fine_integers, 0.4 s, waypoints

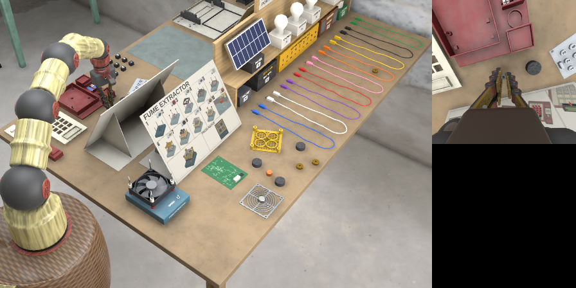R 695 427 845, 0 0 -100, 97 -23 0, 10. Base. Camera -408 -994 2323, 56 43 -70, 61 -79 0
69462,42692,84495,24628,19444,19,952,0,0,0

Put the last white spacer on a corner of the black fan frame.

65963,34793,96099,26827,16363,-29,0,0,-1,1
